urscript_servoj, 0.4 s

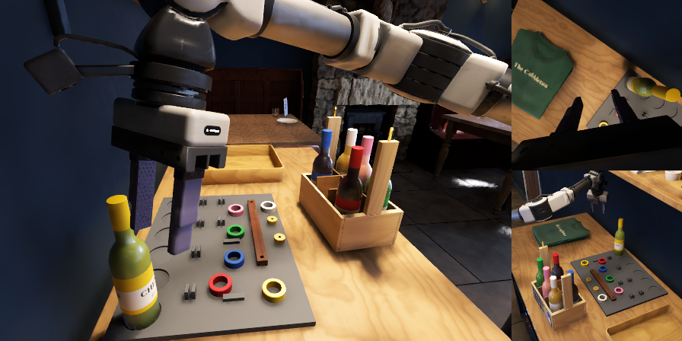R joints 49 108 -87 70 112 -86 -22, 867 -93 268, 17 18 -97, 70 -71 -1, 52. Torso joints 683. Base. Camera 813 135 427, -17 -90 -40, -98 18 2
servoj([0.8612, 1.8906, -1.5157, 1.2193, 1.9563, -1.5017, -0.3792])
rq_move(134)
set_torso([0.683])
set_base([0.000, 0.000, 0.0000])

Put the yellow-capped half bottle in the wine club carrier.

servoj([0.8527, 1.8836, -1.5325, 1.0820, 1.9064, -1.4343, -0.2256])
set_base([0.000, 0.000, 0.0002])
